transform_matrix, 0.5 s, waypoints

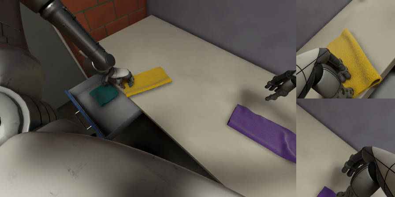R 571 -325 1016, 3 10 -99, 98 -20 1, 46, tips 14 20 134, 25 82 135, 6 82 135, -11 82 131. L 494 315 841, 3 -1 -100, -77 64 -3, 20, tips 16 -32 134, 24 -69 135, 7 -69 136, -11 -69 131. Base. Head 22 58. Camera 119 25 1431, 49 20 -85, 37 -93 0
right matrix: 0.199 0.980 0.031 0.571 0.974 -0.201 0.101 -0.325 0.105 0.010 -0.994 1.016; gripper: 0.046; thumb: 0.014 0.020 0.134; index: 0.025 0.082 0.135; middle: 0.006 0.082 0.135; ring: -0.011 0.082 0.131
left matrix: -0.635 -0.772 0.026 0.494 -0.772 0.635 -0.015 0.315 -0.005 -0.030 -1.000 0.841; gripper: 0.020; thumb: 0.016 -0.032 0.134; index: 0.024 -0.069 0.135; middle: 0.007 -0.069 0.136; ring: -0.011 -0.069 0.131
base: 0.000 0.000 0.000
head: 0.384 1.011

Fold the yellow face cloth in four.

right gripper: 0.045; thumb: 0.013 0.021 0.134
left matrix: -0.420 -0.907 0.032 0.450 -0.903 0.414 -0.114 0.302 0.090 -0.077 -0.993 0.840; gripper: 0.023; thumb: 0.015 -0.031 0.135; index: 0.025 -0.069 0.136; middle: 0.006 -0.068 0.135
